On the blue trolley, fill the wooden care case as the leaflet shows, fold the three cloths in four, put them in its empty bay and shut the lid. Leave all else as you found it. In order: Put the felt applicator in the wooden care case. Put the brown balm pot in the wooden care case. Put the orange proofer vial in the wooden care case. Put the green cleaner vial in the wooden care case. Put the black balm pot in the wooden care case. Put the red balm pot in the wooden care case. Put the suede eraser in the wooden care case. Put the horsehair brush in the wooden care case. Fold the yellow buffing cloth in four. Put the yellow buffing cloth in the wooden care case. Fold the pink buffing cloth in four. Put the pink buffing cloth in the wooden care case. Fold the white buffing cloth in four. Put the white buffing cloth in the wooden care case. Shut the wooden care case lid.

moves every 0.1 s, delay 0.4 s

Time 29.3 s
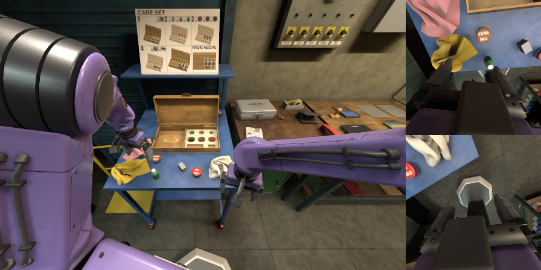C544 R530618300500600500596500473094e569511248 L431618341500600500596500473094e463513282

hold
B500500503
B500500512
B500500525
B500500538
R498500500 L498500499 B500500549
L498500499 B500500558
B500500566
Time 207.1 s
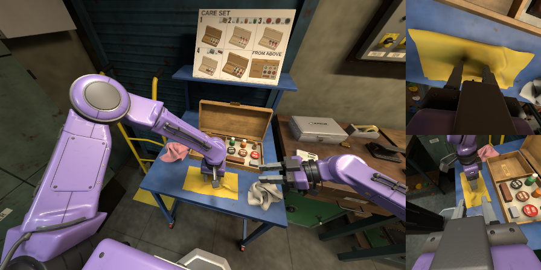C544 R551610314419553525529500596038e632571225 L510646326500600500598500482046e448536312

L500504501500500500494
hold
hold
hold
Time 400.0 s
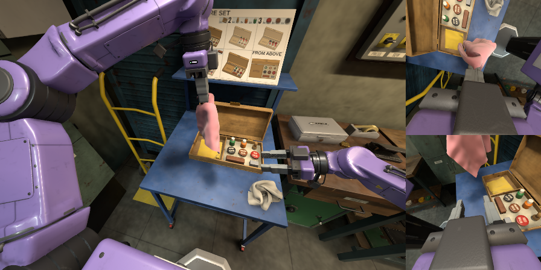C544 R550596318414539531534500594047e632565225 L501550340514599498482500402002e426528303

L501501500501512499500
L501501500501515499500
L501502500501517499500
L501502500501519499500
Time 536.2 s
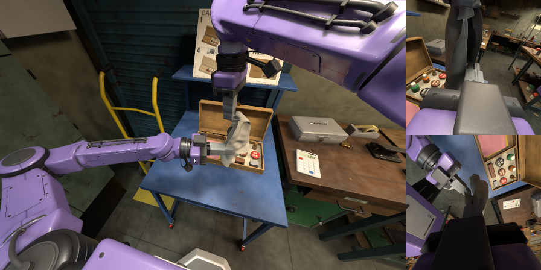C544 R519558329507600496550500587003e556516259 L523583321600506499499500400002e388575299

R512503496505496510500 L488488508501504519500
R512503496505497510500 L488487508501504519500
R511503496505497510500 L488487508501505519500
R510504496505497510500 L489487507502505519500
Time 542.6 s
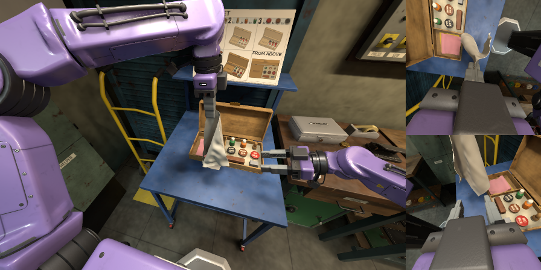C544 R550596318414539531534500594050e631561225 L506561335510599497474500403002e430517292

hold
hold
hold
hold
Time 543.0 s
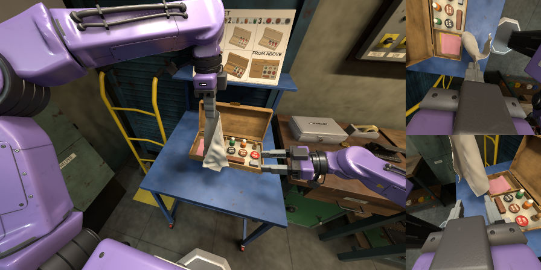C544 R550596318414539531534500594050e631561225 L506561335510599497474500403002e430517292

hold
hold
hold
hold
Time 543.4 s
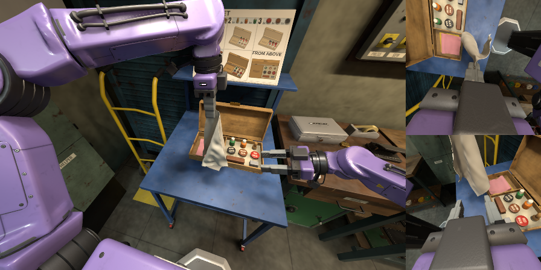C544 R550596318414539531534500594050e631561225 L506561335510599497474500403002e430517292

hold
hold
hold
hold
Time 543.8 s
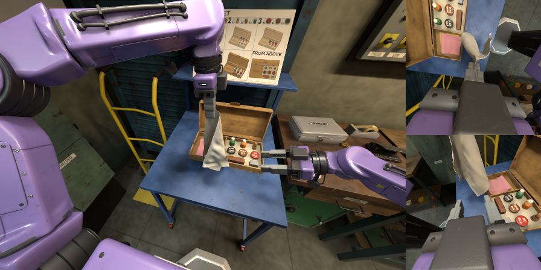C544 R550596318414539531534500594050e631561225 L506561335510599497474500403002e430517292

hold
hold
hold
hold
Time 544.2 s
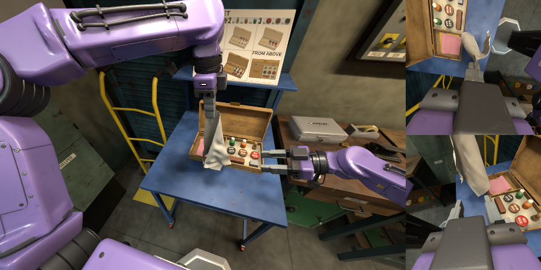C544 R550596318414539531534500594050e631561225 L506561335510599497474500403002e430517292

hold
hold
hold
hold
hold
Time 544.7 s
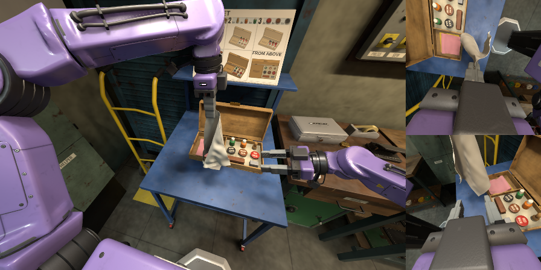C544 R550596318414539531534500594050e631561225 L506561335510599497474500403002e430517292

hold
hold
hold
hold
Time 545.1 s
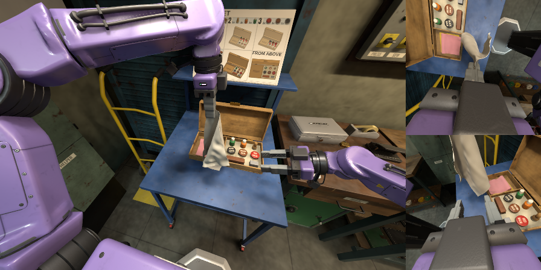C544 R550596318414539531534500594050e631561225 L506561335510599497474500403002e430517292

hold
hold
hold
hold
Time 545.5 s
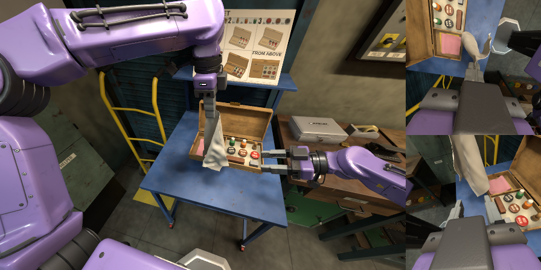C544 R550596318414539531534500594050e631561225 L506561335510599497474500403002e430517292

R495499498
R490497496499500500495
R483494493498499500500
R477492492497498500497
R473491491497497499500
R472492491497498499497
R472494493498498499500
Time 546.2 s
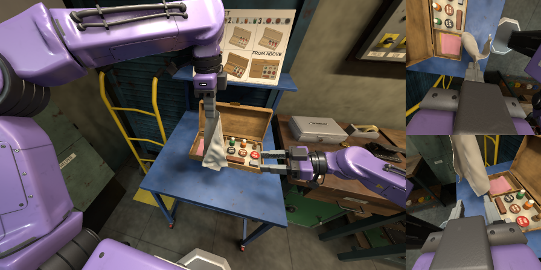C544 R548596318414540531534500594045e631560226 L506561335510599497474500403002e430517292

R472497495499498500495
R472501498499499500500
R472505501499499500500
R477507503
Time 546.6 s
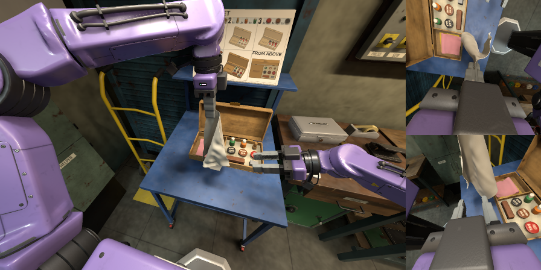C544 R540593315413541528532503595039e629556229 L506561335510599497474500403002e430517292

R483506503
R490504502
R496502501500500500497
hold
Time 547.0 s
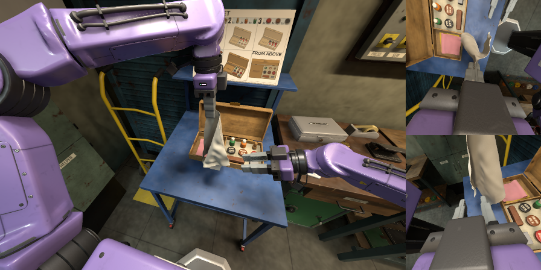C544 R530594314413542526530504595034e627553235 L506561335510599497474500403002e430517292

hold
hold
hold
hold
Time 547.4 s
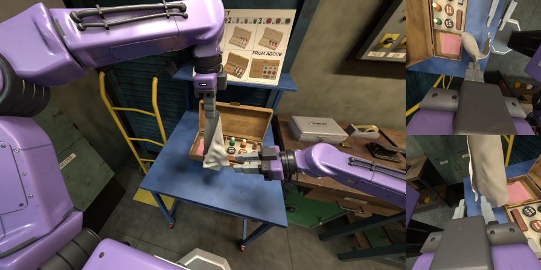C544 R527595315413542525530505595031e626553238 L506561335510599497474500403002e430517292

hold
hold
R497501501
R494503502
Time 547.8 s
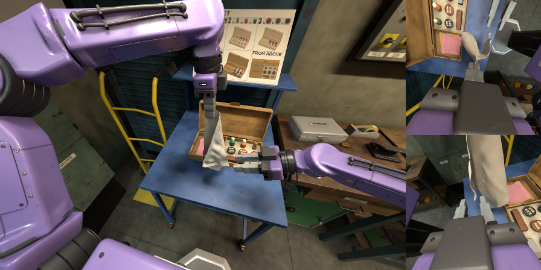C544 R527595315413542525530505595031e626553238 L506561335510599497474500403002e430517292

R490505504
R487507506
R484508507
R482509507
R483509505
R485508504
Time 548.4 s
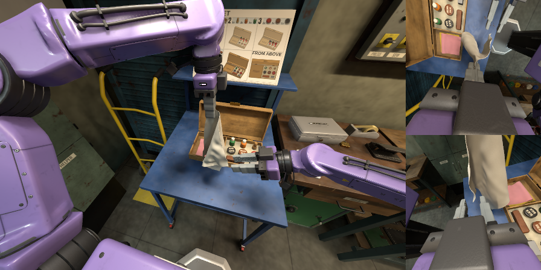C544 R524596316413542525530505595031e625553241 L506561335510599497474500403002e430517292

R489505503
R493503502
hold
hold
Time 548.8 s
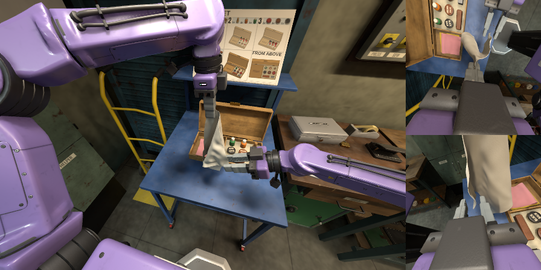C544 R518600318413542525530505595031e623553247 L506561335510599497474500403002e430517292

hold
R500500500500500500495
hold
hold
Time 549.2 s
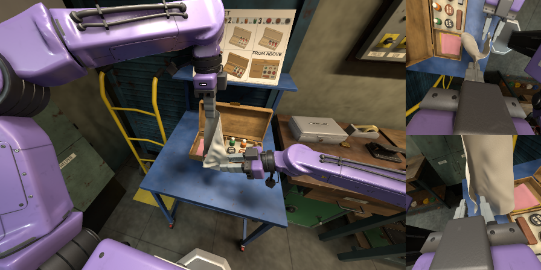C544 R517600319413542525530505595031e622553248 L506561335510599497474500403002e430517292

hold
R500500500500500500495
hold
R500500500500500500496
hold
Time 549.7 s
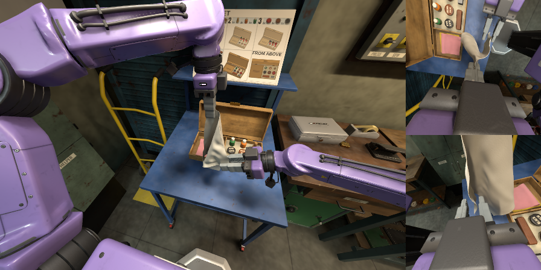C544 R517600319413542525530505595026e622553248 L506561335510599497474500403002e430517292

R500500499500500500496
hold
R500500500500500500495
hold
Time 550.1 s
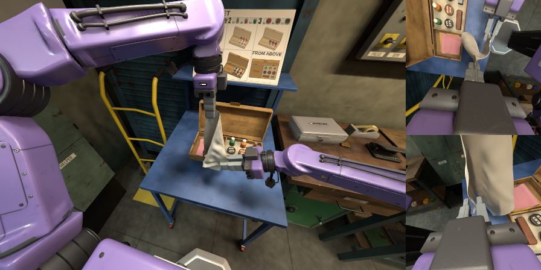C544 R517600319413542525530505595017e622553249 L506561335510599497474500403002e430517292

hold
hold
R499500499500500500495
hold
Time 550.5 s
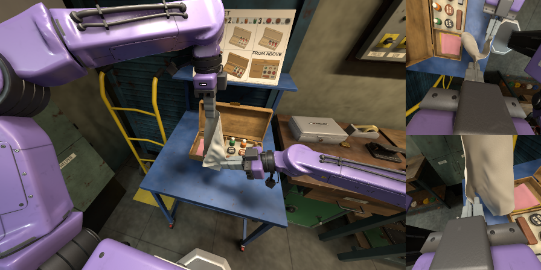C544 R517600319413542525530505595006e622553249 L506561335510599497474500403002e430517292

hold
R500499500
hold
hold
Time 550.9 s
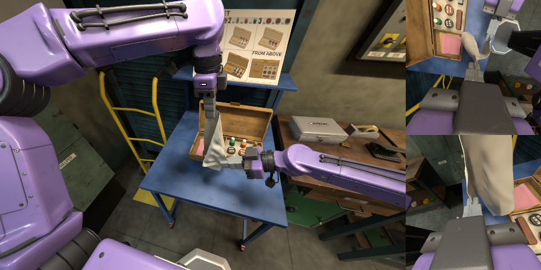C544 R517600319413542525530505595002e622553249 L506561335510599497474500403002e430517292

R500500500
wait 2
R500499500500500499500 L498501499
R501498499499500497500 L496503498
R501496498499500494500 L492505497
R501495497498500491500 L489507495
R501493497498500489500 L486508494
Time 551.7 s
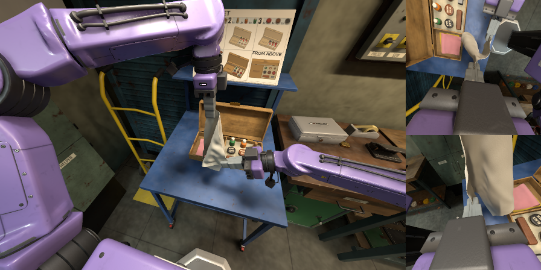C544 R517600319413542525530505595002e622553248 L506561335510599497474500403002e430517292

R501492497497500488500 L484509493500499500500
R502491497497500487500 L483510493
R503491497496500486500 L483511493e480506498
R503491497497500486500 L482511493
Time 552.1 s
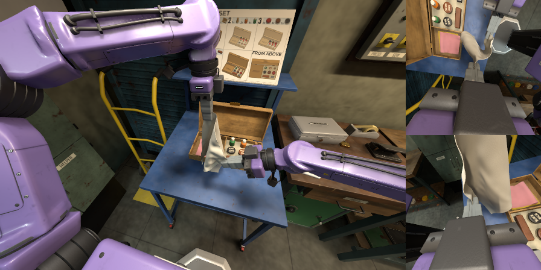C544 R517599318417550524530504595002e619545248 L502563333510599497474500403002e426517292

R503491497497500486500 L482511493500499501500
R503490496497500486500 L482511493
R503490496497500486500 L483511493
R503490496496500486500 L483511493
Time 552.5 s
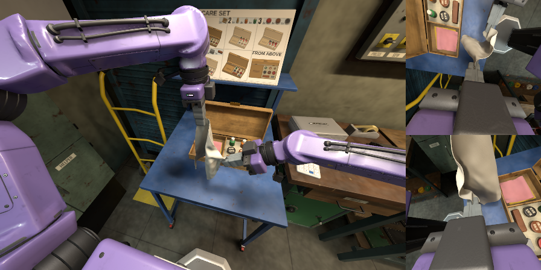C544 R518596317426563522531503595002e612533246 L497566331510599497475500403002e419519291

R503491496496500487500 L483511493e480512501
R503490497496500487500 L483511493500499501500e478515503
R503490496497500487500 L483511493
R503490496497500486500 L483510492
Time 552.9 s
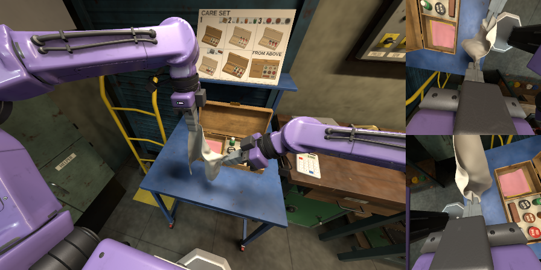C544 R519592316437575520531501595002e604524244 L491570329509600498476500403002e413521289

R502491493496499487500 L483510491499500501500e481514500
R501493489494498487500 L484510488498500502500e483515502
R500494486492498488500 L484510486497501503500e486513502
R500496483491498488500 L484509485496501504500
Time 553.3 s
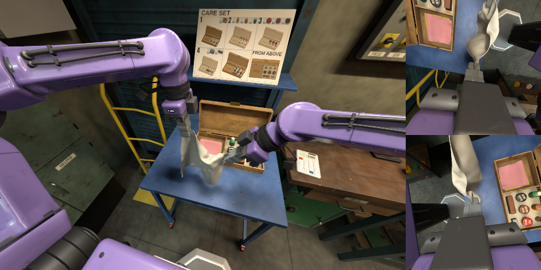C544 R520589315449584516531501595002e596517241 L485574326509600498477500403002e406525289

R500496481491497488500 L485509483495502505500
R499496480491497488500e488496503 L485508482494501505500e491508500
R499495479491497489500e493500507 L485508482494502505500e490512502
R499496480490497489500e497503510 L485509483495502504500
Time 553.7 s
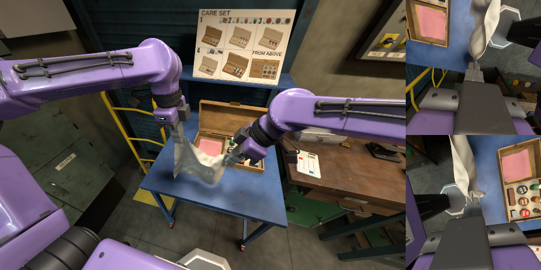C544 R520587310462592508530504595002e589513240 L480577322506600495476497403002e401529289

R499496481490497489500e495502511 L485509483495502504500
R499497481490497489500e491500509 L486509483495501504500e490510500
R499499480491497490500 L486510482494501504500e491512502
R499504480491497492500 L488512482494501504500e492512503
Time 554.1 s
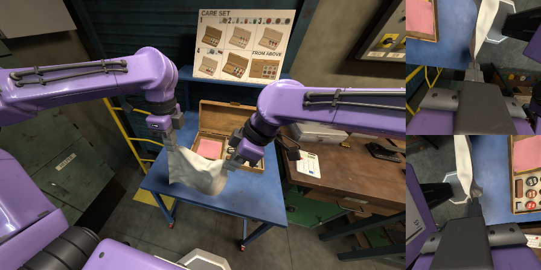C544 R520585304474597497527510596002e585512242 L474580316501599489475489404002e397533289

R498509480491498494500 L490514482493501503500
R498512481491498496500 L493515482493500503500
R498514481492499497500 L494516483493500502500
R498516482492499497500 L494517483494500502500
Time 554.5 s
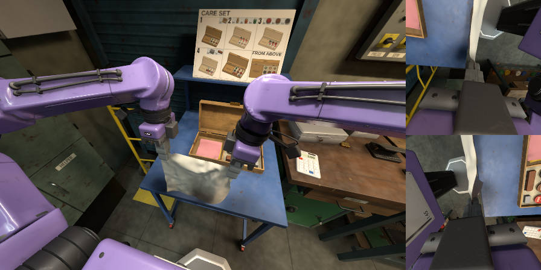C544 R520585297486598486526517595002e582512244 L470584311496598483474483405002e394536289

R498517484493499498500 L495518485494500501500
R498520489494499499500 L496521489495500501500
R499523493 L498523493
R500525497498500500500 L499525497498500501500
